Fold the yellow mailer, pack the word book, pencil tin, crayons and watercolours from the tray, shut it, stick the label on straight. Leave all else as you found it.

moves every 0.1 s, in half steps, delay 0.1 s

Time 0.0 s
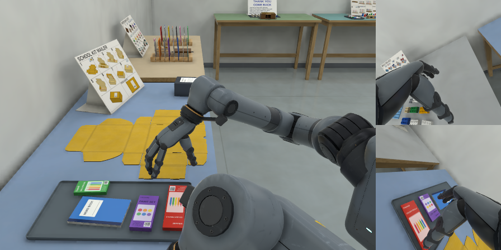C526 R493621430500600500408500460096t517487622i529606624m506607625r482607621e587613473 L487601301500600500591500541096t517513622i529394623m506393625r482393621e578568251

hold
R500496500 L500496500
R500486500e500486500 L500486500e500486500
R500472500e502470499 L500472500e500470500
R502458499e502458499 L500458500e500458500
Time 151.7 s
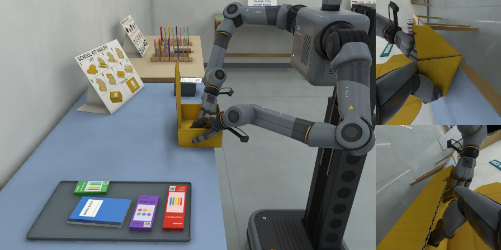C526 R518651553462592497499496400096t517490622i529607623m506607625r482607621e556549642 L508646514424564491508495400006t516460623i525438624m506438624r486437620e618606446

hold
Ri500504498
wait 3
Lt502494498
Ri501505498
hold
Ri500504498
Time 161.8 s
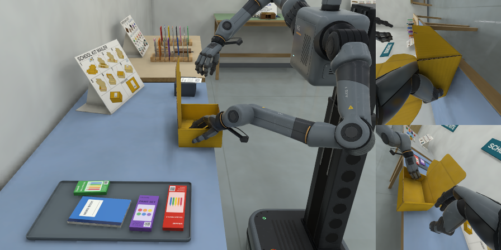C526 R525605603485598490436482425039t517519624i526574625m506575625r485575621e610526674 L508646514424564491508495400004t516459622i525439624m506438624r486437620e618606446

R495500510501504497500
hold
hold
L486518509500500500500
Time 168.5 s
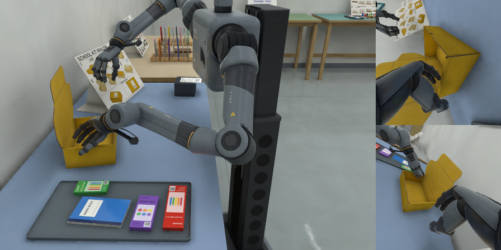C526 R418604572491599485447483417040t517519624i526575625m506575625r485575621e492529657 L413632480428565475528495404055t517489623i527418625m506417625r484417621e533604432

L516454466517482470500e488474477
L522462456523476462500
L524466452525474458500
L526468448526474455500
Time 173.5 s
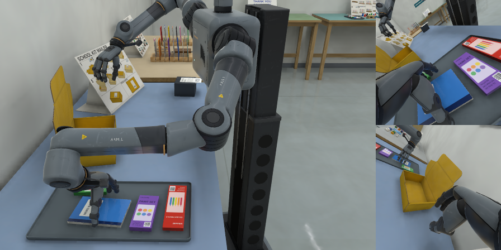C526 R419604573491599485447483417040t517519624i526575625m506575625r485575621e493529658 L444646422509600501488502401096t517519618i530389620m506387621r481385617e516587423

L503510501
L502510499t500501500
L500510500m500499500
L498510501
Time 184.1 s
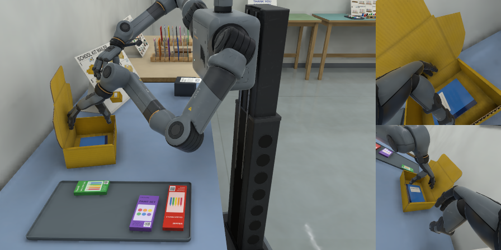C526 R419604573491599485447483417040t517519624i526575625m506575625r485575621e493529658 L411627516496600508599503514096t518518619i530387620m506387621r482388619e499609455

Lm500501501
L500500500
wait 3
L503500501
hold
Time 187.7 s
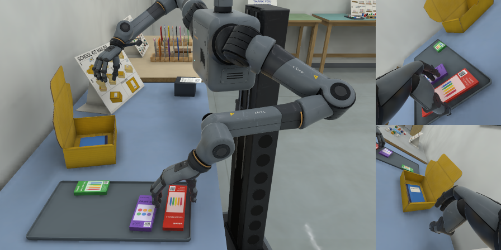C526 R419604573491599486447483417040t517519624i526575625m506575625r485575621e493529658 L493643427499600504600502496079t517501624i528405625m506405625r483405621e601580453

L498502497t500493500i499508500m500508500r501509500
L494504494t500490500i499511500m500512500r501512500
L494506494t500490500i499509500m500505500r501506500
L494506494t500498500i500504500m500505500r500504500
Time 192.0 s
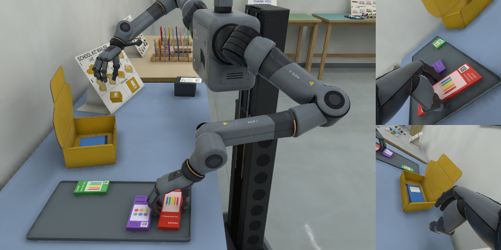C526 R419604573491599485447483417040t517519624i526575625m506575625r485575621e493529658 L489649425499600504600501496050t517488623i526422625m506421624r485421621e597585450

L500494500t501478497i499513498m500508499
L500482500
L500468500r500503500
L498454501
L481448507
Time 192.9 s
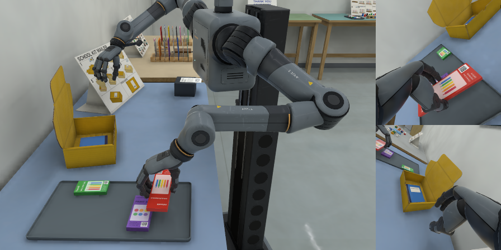C526 R419604573491598486447483417040t517519624i526575625m506575625r485575621e493529658 L480635429499600503600501496050t516488624i526423625m506422625r485421621e592585443

L396476542501492502500
L393482544501488502500
L393484544501488502500
L392484547501490502500
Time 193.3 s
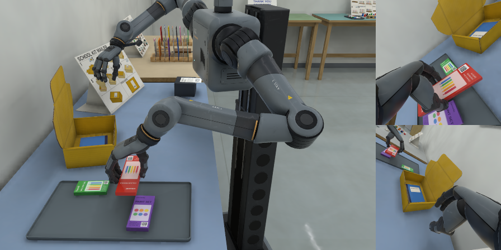C526 R419604573491599486447483417040t517519624i526575625m506575625r485575621e493529658 L457630438499600504600501503050t516488624i526423625m506422625r485421621e571593432

L394486549500490500500
L403488557500490500500
L419490570501490502500
L439492586501492502500
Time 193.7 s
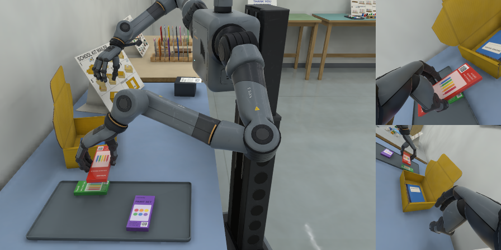C526 R419604572491599486447483417040t517519624i526575625m506575625r485575621e493529658 L435627448499600503599500511050t516488624i526423625m506422625r485421621e545600428

L458496602501494502500
L469498612499496503500
L474498616499496503500
L473498614501496502500
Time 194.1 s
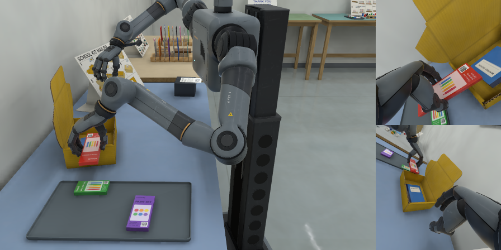C526 R419604573491599486447483417040t517519624i526575625m506575625r485575621e493529658 L424626469498600503599501517050t516488624i526423625m506422625r485421621e527606434

L473500610
L473502600502498499500
L471504589
L470504583
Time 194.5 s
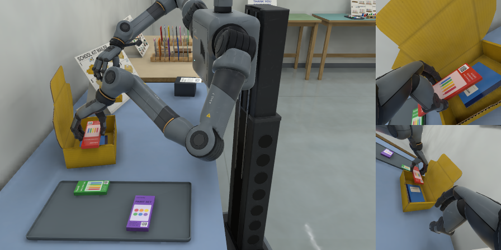C526 R419604573491599486447483417040t517519624i526575625m506575625r485575621e493529658 L418626493498600503598501519050t516488624i526423625m506422625r485421621e512611446

L469504581
L476502560
L489502528
hold
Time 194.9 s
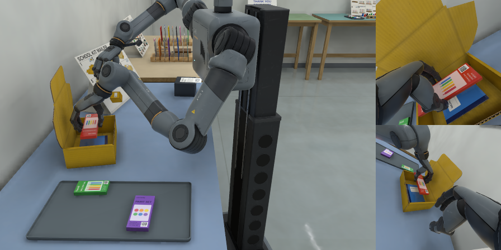C526 R419604573491599486447483417040t517519624i526575625m506575625r485575621e493529658 L412627509498600503598501519050t516488624i526423625m506422625r485421621e501611457

hold
hold
hold
L500526500
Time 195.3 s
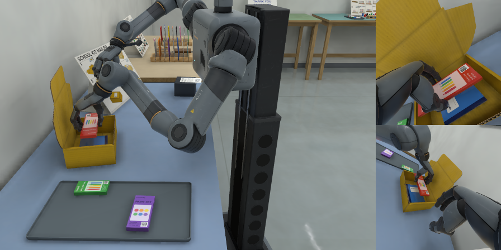C526 R419604572491599486447483417040t517519624i526575625m506575625r485575621e493529658 L412627510498600504598501519050t516488624i526423625m506422625r485421621e501611457

L500552500
L502560499e517508494
L502558499t502477496i499512498r500504499e516506495
L502552499e513506499
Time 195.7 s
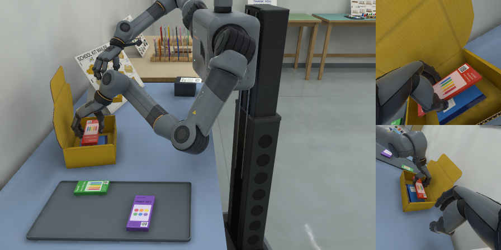C526 R419604573491599485447483417040t517519624i526575625m506575625r485575621e493529658 L412636510498600504598501519050t516488624i526423625m506422625r485421621e504612457

L501542502
L500530500
L502524499
hold
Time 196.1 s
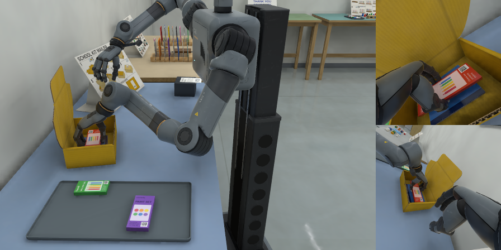C526 R419604573491599485447483417040t517519624i526575625m506575625r485575621e493529658 L412646510498600504598501519049t517488623i526423625m506422625r485421621e506614457

L500502500
hold
hold
L500498500t501483498i499509499m500505499r500502500
L500494500t500494500i500503500m500502500r500501500
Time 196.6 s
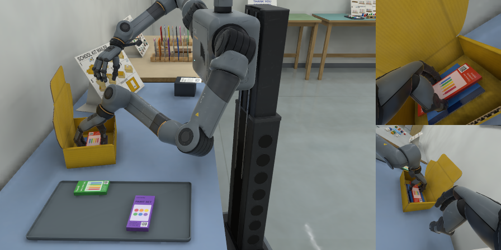C526 R419604573491599485447483417040t517519624i526575625m506575625r485575621e493529658 L412647510498600504598501519050t517488623i526423625m506422625r485421621e507614457

L500484500t500501500i500499500m500499500r500499500
L500472500t500501500i500499500m500499500r500499500
L502454499t500501500i500498500m500498500r500498500
L500438500t500502500i500498500m500498500r500497500
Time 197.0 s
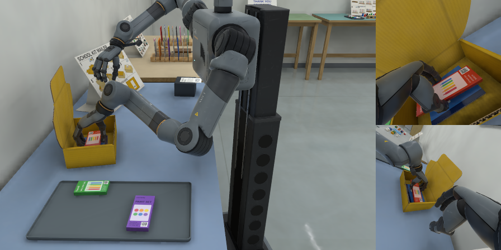C526 R419604573491599485447483417040t517519624i526575625m506575625r485575621e493529658 L412643510498600504598501519053t516490623i526421625m506420625r484420621e506614457

L500426500t500505500i501492500m500493500r499493500
L503422493t500510500i501488500m500488500r499489500
L517444456496498498500t500513500i501485500m500484500r499486500e503488472
L535472416495498496500t500515499i502484499m500483499r499484500e535490447
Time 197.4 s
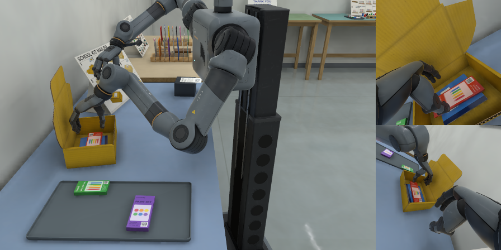C526 R419604573491598485447483417040t517519624i526575625m506575625r485575621e493529658 L412627509498600504598501519071t516498624i527411625m506411625r484411621e502612457

L541488396495502496500t501516496i502484497m500483498r498483499e555492437
L537492394t501516493i502483494m500483495r498484496e561492440
L532496394497502499500t500513494i501486494m500486495r499489495e566488444
L528498395497502499500m500492496r499491495e568482447
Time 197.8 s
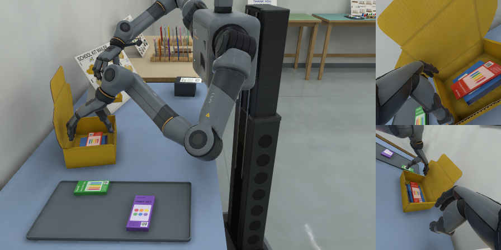C526 R419604572491599486447483417040t517519624i526575625m506575625r485575621e493529658 L420624486499600501598500519096t517518619i530389621m506389622r482390619e513610444

L525500394499504498500
L524504392500506500500i500499499m500499499
L522516401501508502500
L515530412501510502500
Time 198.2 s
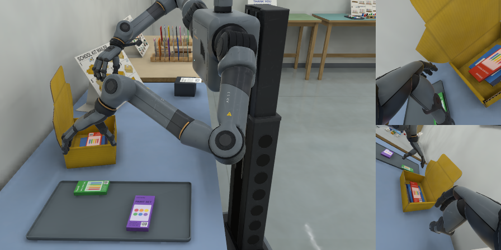C526 R419604573491598485447483417040t517519624i526575625m506575625r485575621e493529658 L426625463499600500599501515096t517523617i530384618m506383619r481383615e528605433

L508548434504514502500
L502562454504516502500
L500568474502510503500
L501560487501506502500
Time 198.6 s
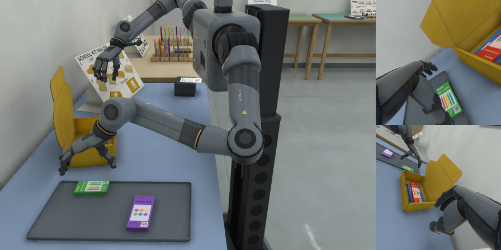C526 R419604573491598485447483417040t517519624i526575625m506575625r485575621e493529658 L427636450498600503600502504096t517523617i530384618m506383619r481383615e539602430

L502536496
L500512500
hold
hold
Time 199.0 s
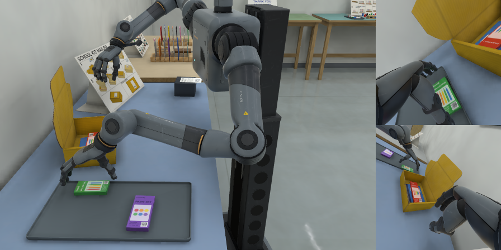C526 R419604573491599485447483417040t517519624i526575625m506575625r485575621e493529658 L427643450498600504600502502096t517523617i530384618m506383619r481383615e541604431

Lt500497501i500504502m500503502r500503502
L498502501500498500500i500503501m500501500r500504502
L495506503t500491503i500505502m500503500
L496508505500498500500t501500500i500499500m500501500
L496508505t500496502i500502501m500502501
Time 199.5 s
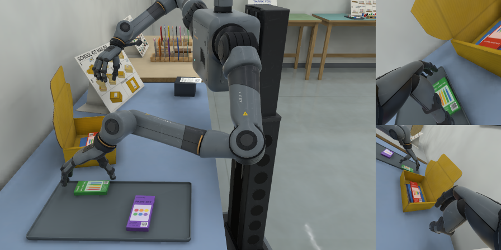C526 R419604573491599486447483417040t517519624i526575625m506575625r485575621e493529658 L427643450498600504600502503096t517519618i530387619m506385619r481386617e540604432

L497508502500498500500t500491503i500505502m500503502
L498510501t500501500i500500501m500500501
L500512500t500501500i500499500m500499500
L502512499t500506498i500498499m500499500
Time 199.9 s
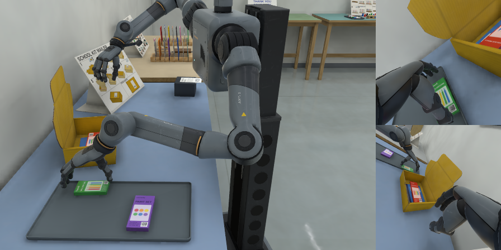C526 R419604573491599485447483417040t517519624i526575625m506575625r485575621e493529658 L426645451498600504600502505096t517513620i530390621m506387621r481387617e540605433

L502510499
L501510502t500503499
L499510503
L500510500
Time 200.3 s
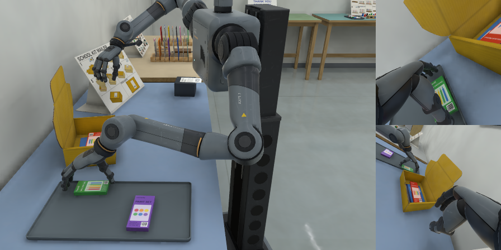C526 R419604573491599485447483417040t517519624i526575625m506575625r485575621e493529658 L426648450498600503600502505096t517519619i530388620m506386621r481387617e540606433

L500510500
L500510500
L500510500
L500510500
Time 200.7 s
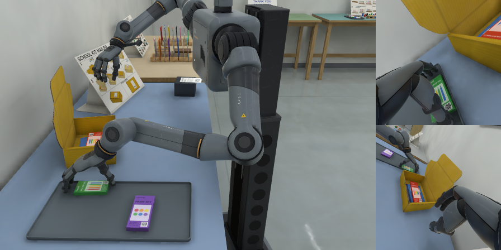C526 R419604573491599485447483417040t517519624i526575625m506575625r485575621e493529658 L426650451498600503600502505096t517520618i530388620m506386621r481387617e540606434

L500510500
L500500500
hold
hold
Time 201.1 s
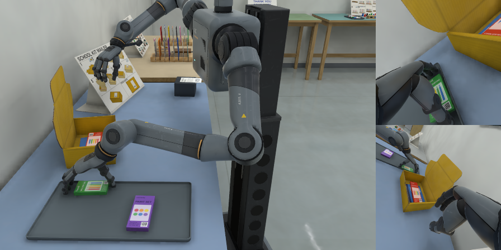C526 R419604573491598485447483417040t517519624i526575625m506575625r485575621e493529658 L426651451498600503600502505096t517520618i530388620m506386621r481387617e540607434

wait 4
L500502500
Lt500499500
hold
hold
Lt500494503i500504503m500505503r500504503
L500502500t500489505i499509505m500511504r501509504
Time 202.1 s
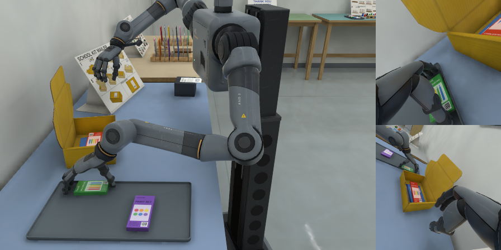C526 R419604573491598485447483417040t517519624i526575625m506575625r485575621e493529658 L426651451498600503600502505096t517519618i530388620m506386621r481387617e540607434

Lt500489505i499513505m500512504r501511503
Lt500499500i499513502m500513502r501511502
Lt500504498i499507500m500511501
Li500499500m500507501r500505500
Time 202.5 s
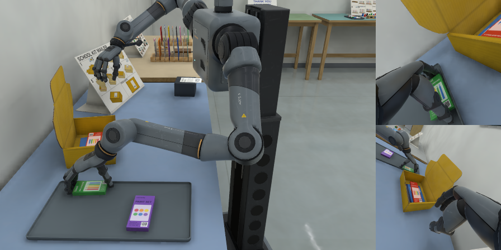C526 R419604573491598485447483417040t517519624i526575625m506575625r485575621e493529658 L426650451497600503600503504096t516514621i528400625m506394624r482398621e540607434

Lm500507501
Lt500492503i499507501m500504502
Lt500484504i499514501m500507501
Lt501477505i499516501m500509501r500504500
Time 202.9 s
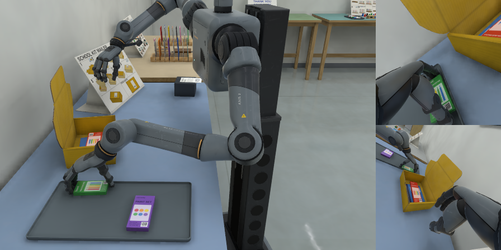C526 R419604573491598485447483417040t517519624i526575625m506575625r485575621e493529658 L426650451496600503600504504096t516516620i528401625m506397624r483403621e541607434

L502502499i499513501
L502490499i499515501m500508501r500506501
L502474499t501484503i499513501m500503501
L499456498t500486503i499512501m500501500
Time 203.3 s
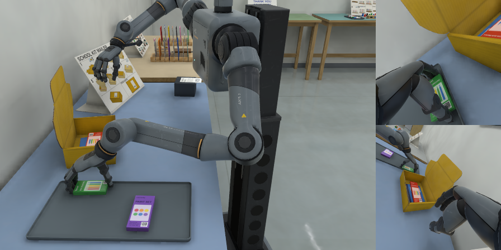C526 R419604573491599485447483417040t517519624i526575625m506575625r485575621e493529658 L426650451498600503600502504094t516512622i528403625m506402624r483402621e541606434

L502438503500496500500t500488502i499511501r500504501
L506418513500492500500t500489502i499510501m500501500
L504416533500488500500t500491502
L499432555500486500500t499492502i499510502r500504500
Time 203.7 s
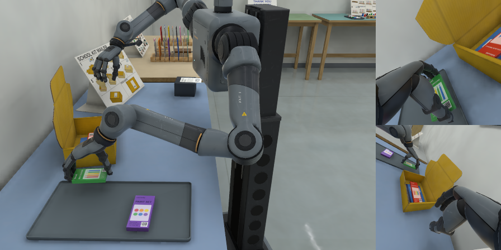C526 R419604573491599485447483417040t517519624i526575625m506575625r485575621e493529658 L427636452497600503600503508094t517512622i528402624m506401624r483402621e539604432

L491454579502486499500t499493502
L482476599501490497500m500501500
L475492610t500491502
L475498613500498500500t500489503m500501501
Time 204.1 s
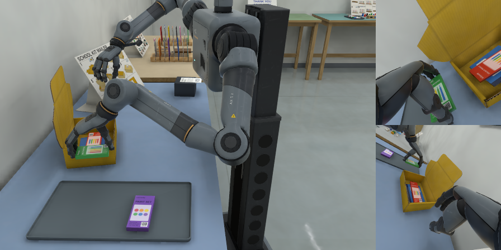C526 R419604573491599486447483417040t517519624i526575625m506575625r485575621e493529658 L425626468497600504598502517095t516515621i528404625m506402625r483403621e529608436

L474500611
L473500607500498500500
L473502600t501488503i499510501m500502500r500504501
L471504592t501486503i499511501e441502549
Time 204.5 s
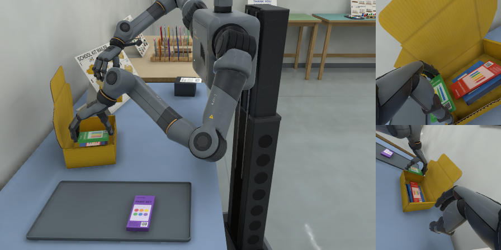C526 R419604573491599486447483417040t517519624i526575625m506575625r485575621e493529658 L419626492497600503598502519095t516514621i528404625m506402625r483403621e514612447

L471504585e446498546
L472504579r500503500e452496547
L479504561t500488503
L489502528501500502500
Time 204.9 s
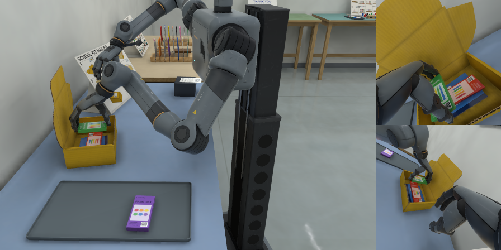C526 R419604573491599486447483417040t517519624i526575625m506575625r485575621e493529658 L413627511498600503598502519094t517513621i528403625m506402625r483403621e502612458

L499500506t500489503
hold
Lt500489503i499510501m500501500
Li500509501
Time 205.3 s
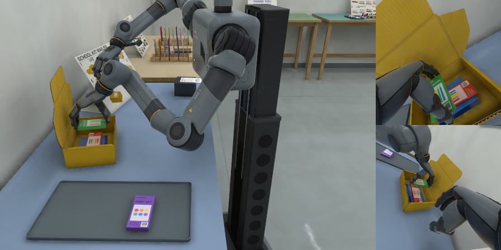C526 R419604573491599485447483417040t517519624i526575625m506575625r485575621e493529658 L412627515497600503598502520095t516515621i528404625m506403625r483403621e500612460

L500504500
L502528499
L502552499
L502556499
